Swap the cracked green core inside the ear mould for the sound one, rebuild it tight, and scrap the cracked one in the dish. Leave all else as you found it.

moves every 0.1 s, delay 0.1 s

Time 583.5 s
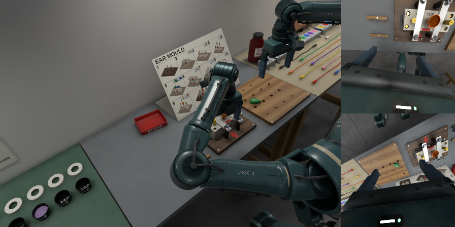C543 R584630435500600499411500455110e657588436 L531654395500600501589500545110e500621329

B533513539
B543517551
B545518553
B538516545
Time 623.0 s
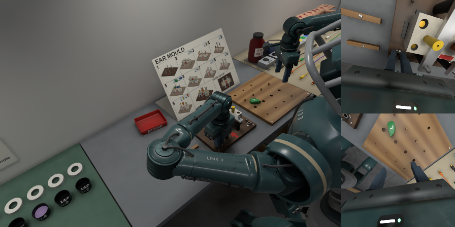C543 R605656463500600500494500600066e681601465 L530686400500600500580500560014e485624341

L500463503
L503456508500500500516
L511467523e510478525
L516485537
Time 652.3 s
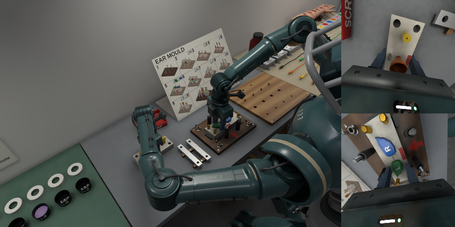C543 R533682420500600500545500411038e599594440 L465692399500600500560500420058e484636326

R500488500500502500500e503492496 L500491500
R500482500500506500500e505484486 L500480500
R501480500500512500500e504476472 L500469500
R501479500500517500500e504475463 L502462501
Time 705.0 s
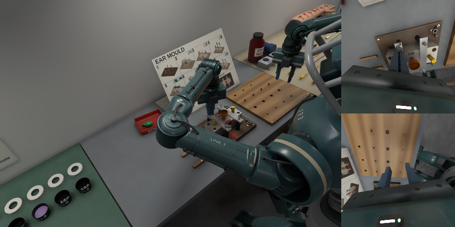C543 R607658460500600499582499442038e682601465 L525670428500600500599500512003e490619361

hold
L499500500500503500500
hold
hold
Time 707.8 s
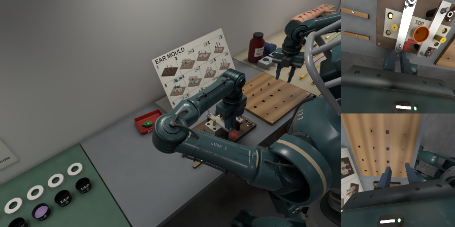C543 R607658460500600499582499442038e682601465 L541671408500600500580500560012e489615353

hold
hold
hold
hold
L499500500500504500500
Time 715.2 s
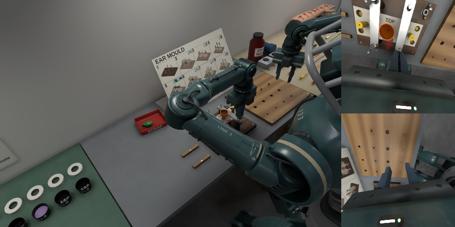C543 R607658460500600499582499442038e682601465 L553670421500600500580500560003e498610370

hold
hold
hold
L501496500
L502490500
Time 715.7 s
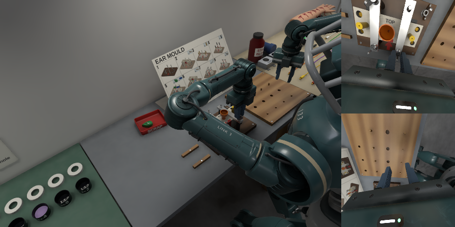C543 R607658460500600499582499442038e682601465 L553670421500600499580500560014e498610370

L508489501500500500486
L516494502
L517502502
L510509500
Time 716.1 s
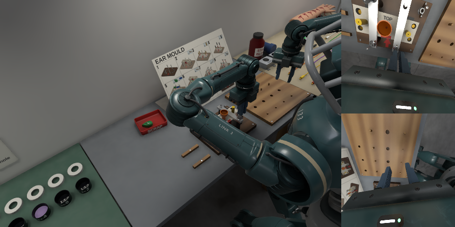C543 R607658460500600499582499442038e682601465 L557667422500600500580500560000e501608373

L500510494
L492506486
L485502484
L479500488e488501479
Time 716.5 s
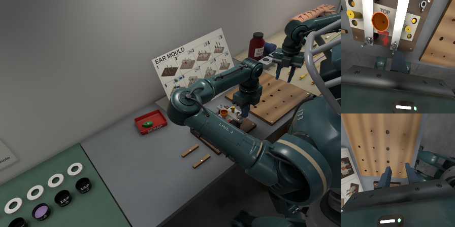C543 R607658460500600499582499442038e682601465 L556670419500600501580500560000e498610370

L476501495
L479499509
L489500520
L500500524
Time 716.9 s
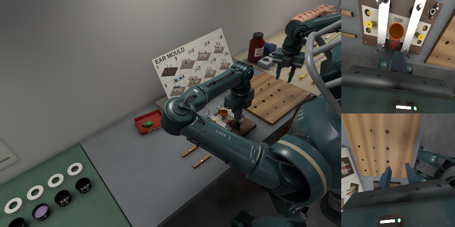C543 R607658459500600499582499442038e682601465 L548670419500600499580500560000e496611366

L511500519
L520500512
L523500502
L521500489
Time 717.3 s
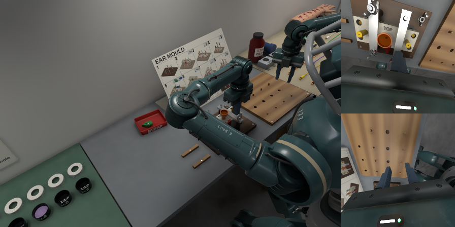C543 R607658460500600499582499442038e682601465 L552670426500600499580501560000e499611373

L512500480
L502500477e493496486
L489500481
L480500488
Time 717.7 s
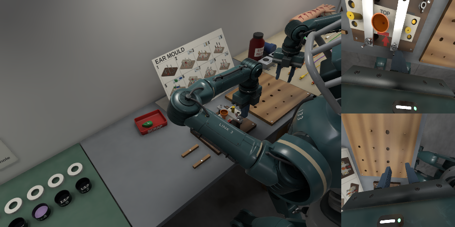C543 R607658460500600499582499442038e682601465 L557670419500600501580500560000e498609369

L476501495
L478500508500499500500
L488500520
L499501525
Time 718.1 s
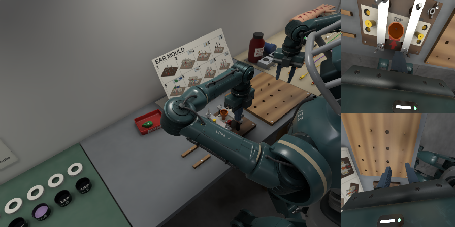C543 R607658459500600499582499442038e682601465 L549670418501600500580500560000e495611365

L511501520
L520500512
L523500501
L520500489e506492504
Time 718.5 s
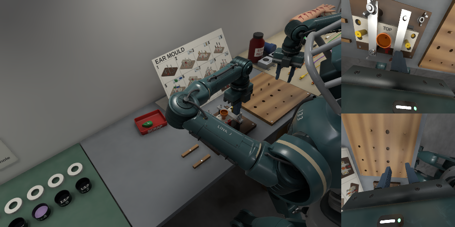C543 R607658460500600499582499442038e682601465 L553670426500600500580500560000e500611374

L512500481
L501500476
L488500480
L479500488
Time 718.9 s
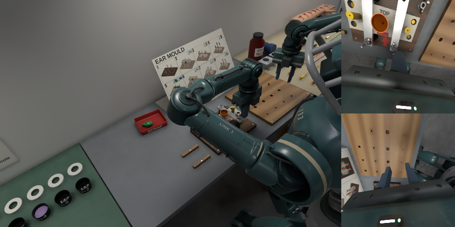C543 R607658460500600499582499442038e682601465 L557670420500600501580500560000e499609371

L477501495
L479500509
L488500520
L499500525
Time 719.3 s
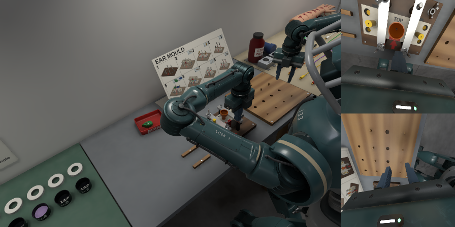C543 R607658459500600499582499442038e682601465 L548670419500600500580500560000e495612366

L512500520
L520500512
L523501502
L520500489e506493504
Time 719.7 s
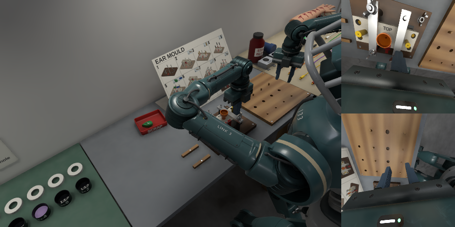C543 R607658460500600499582499442038e682601465 L553670426500600500580500560000e500611374

L514500482e501493497
L507500482
L501497488
L500491496
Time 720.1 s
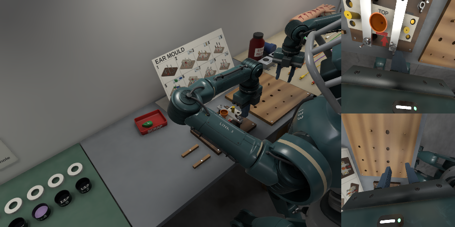C543 R607658460500600499582499442038e682600465 L558670420500600500580500560000e499609372

L499488505500500500514
L496489513
L491493525
L486497540
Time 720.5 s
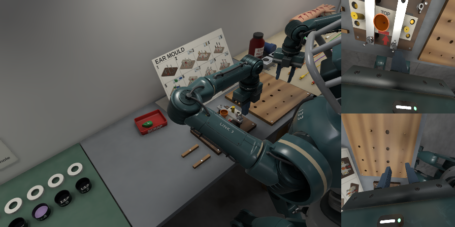C543 R607658460500600499582499442038e682600465 L557666423500600500580500560000e501608373

L483500550
L482501553e516507524
L484510547e515509522
L487525537e511515520
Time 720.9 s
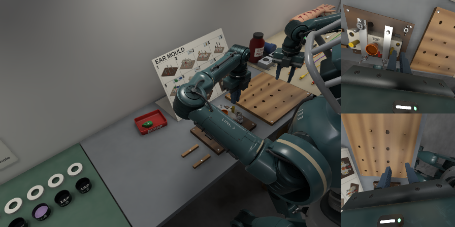C543 R607658460500600499582499442038e682601465 L550665443500600500580500560014e507612383

L491534523
L496533510
L500523503
L501511500
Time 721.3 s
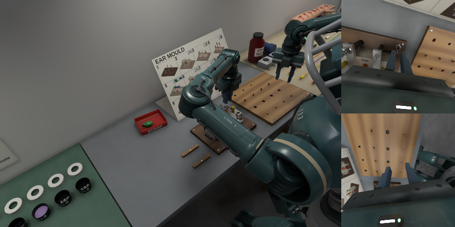C543 R607658460500600499582499442038e682600465 L546678452500600500580500560014e508619387

hold
hold
hold
L500509500
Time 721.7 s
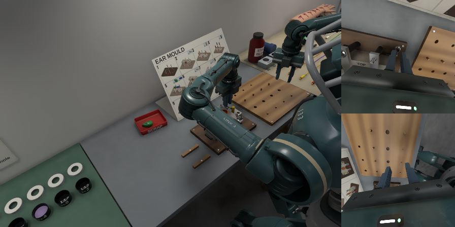C543 R607658460500600499582499442038e682600465 L547680452500600500580500560014e507619387

L501516499
L501515499
L500508500
L500504500
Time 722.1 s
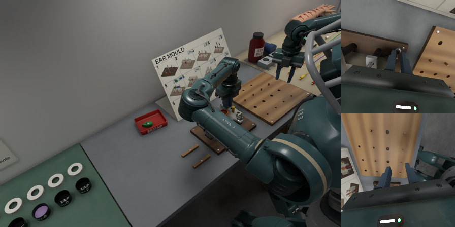C543 R607658460500600499582499442038e682600465 L547684451500600500580500560014e507621388

hold
L500500500
L500500500500500500486
hold
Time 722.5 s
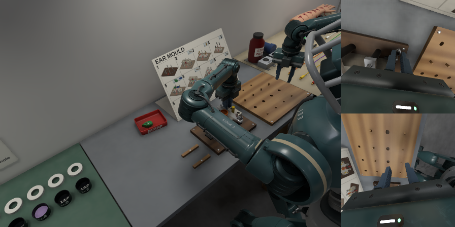C543 R607658460500600499582499442038e682600465 L547685451500600500580500560014e507622388

hold
hold
hold
hold
L500493500
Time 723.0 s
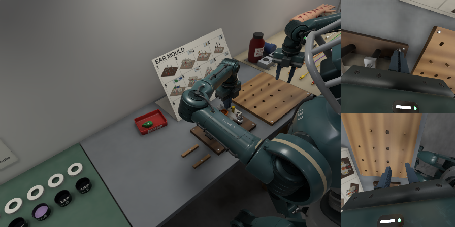C543 R607658460500600499582499442038e682600465 L547685451500600500580500560003e507622388

L500484500
L500469500e503483497
L499459499e504478495
L494458494e500479491
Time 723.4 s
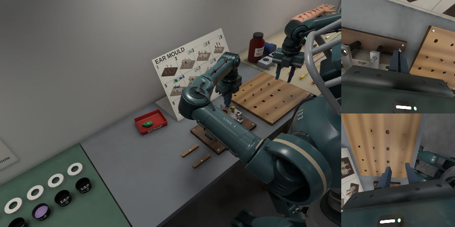C543 R607658460500600499582499442038e682600465 L547676451500600500580500560003e507619387

L488465487
L481479479
L477492475
L483502482
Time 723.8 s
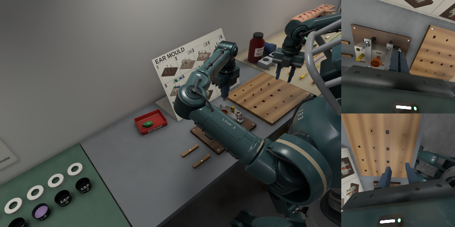C543 R607658460500600499582499442038e682601465 L540664443500600500580500560003e502612378

L492507491
L498510497
L499510500
L500510500
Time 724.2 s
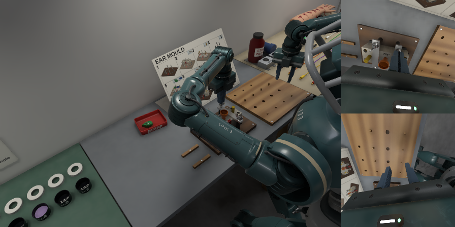C543 R607658460500600499582499442038e682601465 L538667441500600500580500560003e500614376

L500509500
hold
hold
hold
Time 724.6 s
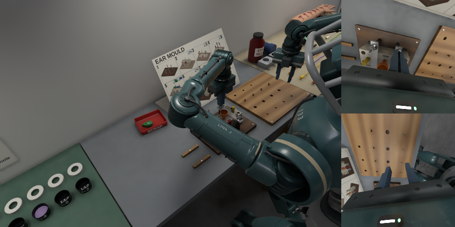C543 R607658460500600499582499442038e682601465 L538670441500600500580500560003e500615376

L500500500500500500511
hold
hold
hold
L501497500
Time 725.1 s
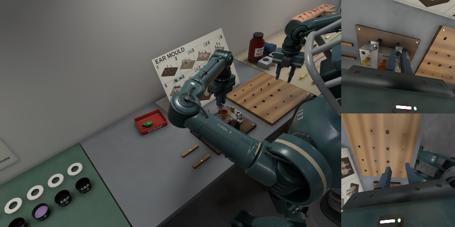C543 R607658460500600499582499442038e682601465 L538670441500600500580500560014e500615376

L501490500e503492500
L507489501500500500486
L516494502
L517503502
